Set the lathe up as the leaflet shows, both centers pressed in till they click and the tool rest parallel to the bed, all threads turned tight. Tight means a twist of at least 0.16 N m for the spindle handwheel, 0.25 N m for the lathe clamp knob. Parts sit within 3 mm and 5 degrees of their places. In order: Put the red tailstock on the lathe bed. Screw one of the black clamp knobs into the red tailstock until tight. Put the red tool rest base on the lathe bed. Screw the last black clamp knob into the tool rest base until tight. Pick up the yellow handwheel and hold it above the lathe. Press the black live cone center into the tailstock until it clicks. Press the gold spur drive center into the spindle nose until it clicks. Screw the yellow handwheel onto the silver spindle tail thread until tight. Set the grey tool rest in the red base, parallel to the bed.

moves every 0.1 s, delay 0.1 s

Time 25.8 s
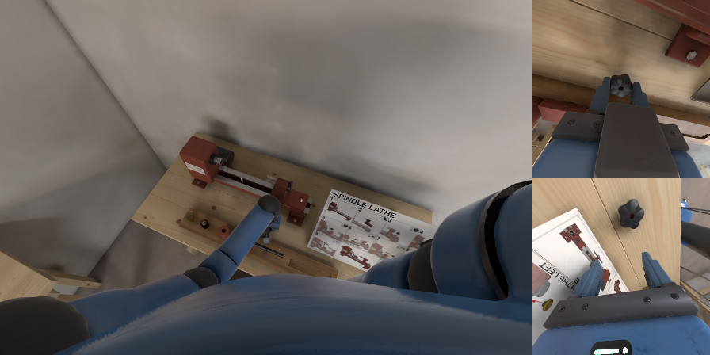C560 R615725267482598494443485419070e549654253 L504731323501600500597500475039e460651259

L527465510501488498500
L531463510501485497500
L533462511501484497500
L533463511501485497500
L531466514500485498500
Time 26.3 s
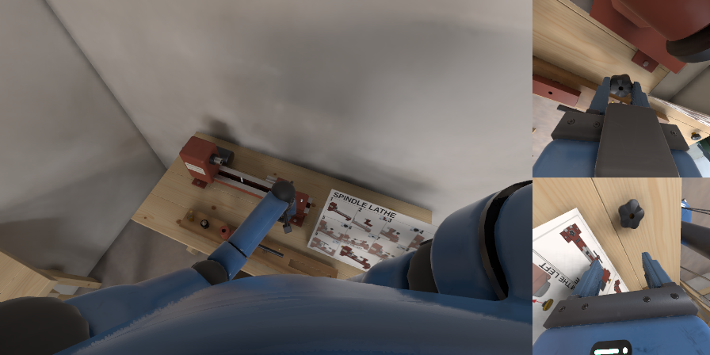C560 R615725267482598494443485419070e549654253 L518712328504600503600496499039e466648264

L529470520499485500500
L527475525498486502500
R500500501 L523479528497488503500
L518484526497490502500
L512491520499492502500
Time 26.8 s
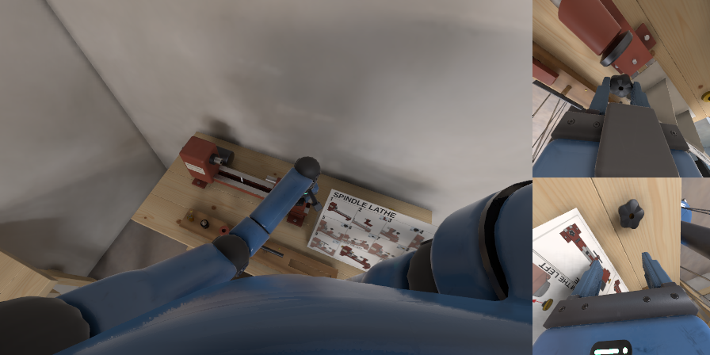C560 R615725267482598494443485419070e549654253 L533697340502600501597497525039e480637278

L507498512500495502500
L503503505500498500500
L500504501500499500500
L500502500
hold
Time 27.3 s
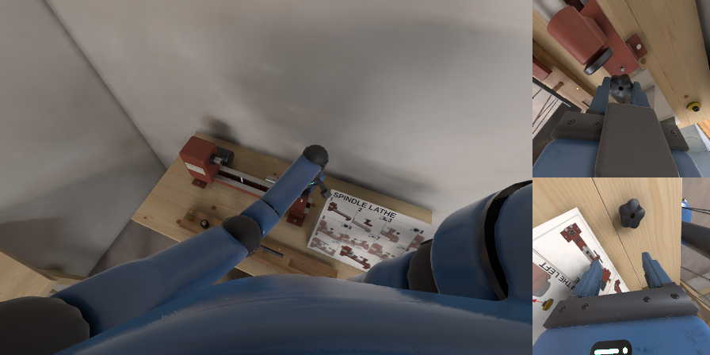C560 R615725267482598494443485419070e549654253 L537696346500600500594500534039e486630285

hold
hold
hold
L500510500
L500521500
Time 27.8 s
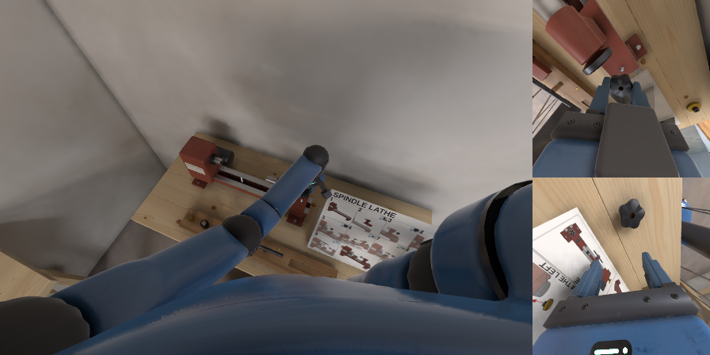C560 R615725267482598494443485419070e549654253 L537696346500600500594500534039e486630285

L501525501
L501524501501500499500
L501517501
L500511500
L500507500
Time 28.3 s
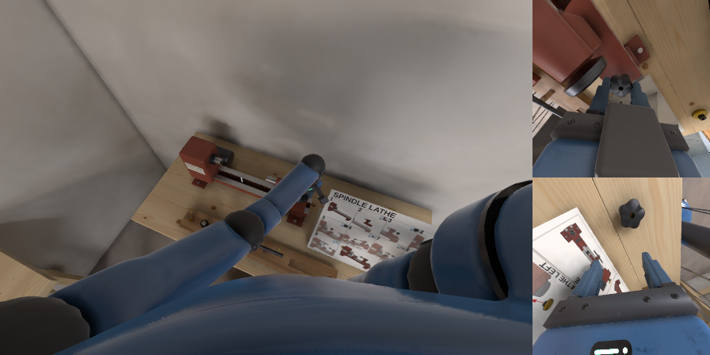C560 R615725267482598494443485419070e549654253 L538708346500600500594500534039e488627287

L500508500
hold
L500503500
hold
hold
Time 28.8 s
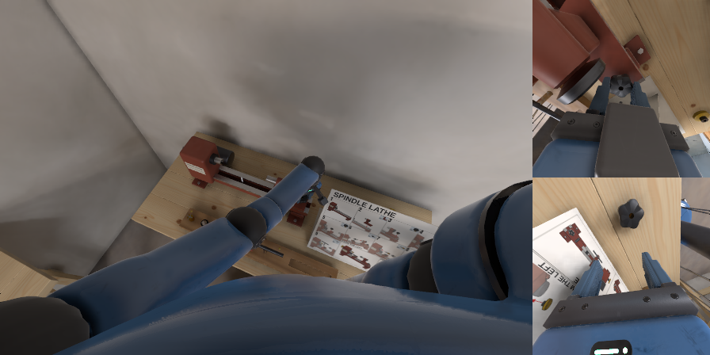C560 R615725267482598495443485419070e549654253 L538710347500600501594500534039e489625289

L500502500501500502500
L499501500501500505500
hold
L499501500500503503500
L499501500499522503500
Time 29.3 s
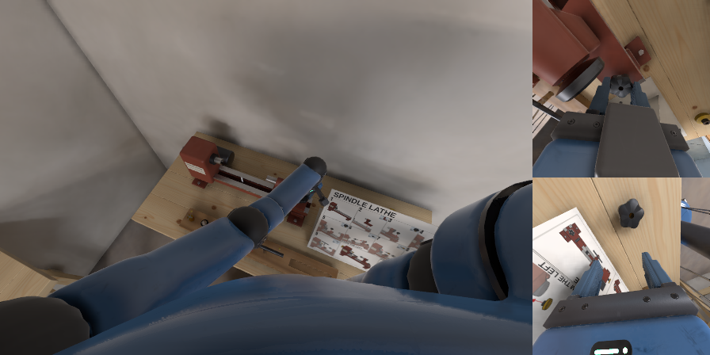C560 R615725267482598495443485419070e549654253 L538710347498600502594501534039e490625289

L499501500499542503500
L499501500498551503500
L499501500498553504500
L499501500498553504500
L499501500498553503500
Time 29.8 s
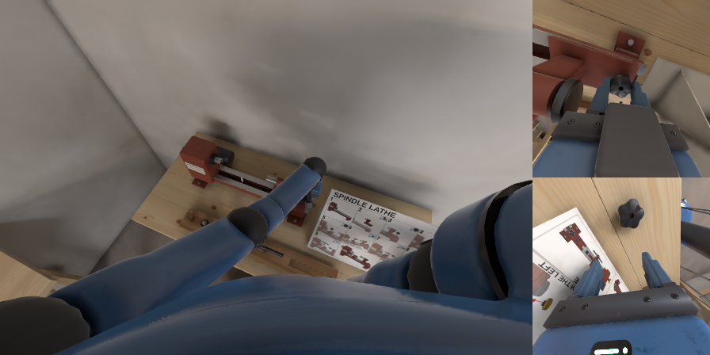C560 R615725267482598495443485419070e549654253 L538710347498600502593503464039e490625289

L499501500498553503500
L499501500498553503500
L500501500498553502500
L500501500498553502500
L500501500498553502500
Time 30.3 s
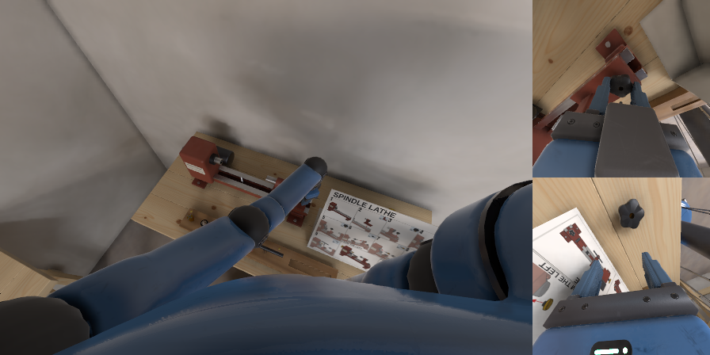C560 R615725267482598495443485419070e549654253 L538710347496600502521503402039e490624289

L500501500497553502500
L500501500496554501500
L500501500496553501500
L499500500496553502500
L499500500496553502500
